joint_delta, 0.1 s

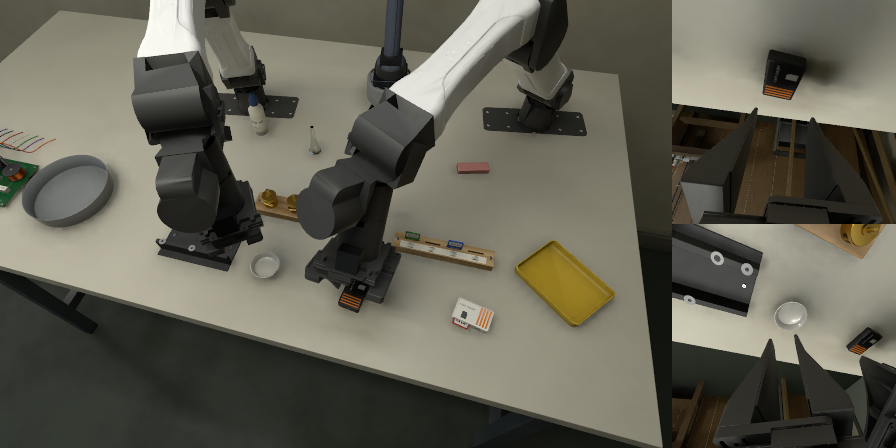R joints 15 28 74 68 85 -11, 440 -193 895, 13 12 -98, -44 90 5, 22. L joints 37 45 60 48 102 22, 497 -9 853, 49 -11 -87, 22 98 0, 53. Camera 755 33 1420, -54 -13 -83, -15 99 -6

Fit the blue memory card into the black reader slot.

L504517509471494483501
